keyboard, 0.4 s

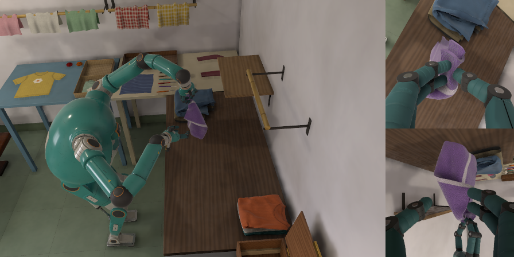R -112 1143 1251, 44 44 78, -88 2 48, 50, tips 0 -34 145, 12 33 147, -12 33 147. L -69 1066 1436, 8 89 44, 85 -29 45, 3, tips 0 12 144, 12 -5 146, -12 -10 145. Base. Camera 2170, -3 67 74, 100 5 0

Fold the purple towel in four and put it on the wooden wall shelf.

R> d1 r6 w16 i2 e6 l1 L> d6 s10 k1 q8 l3 x3
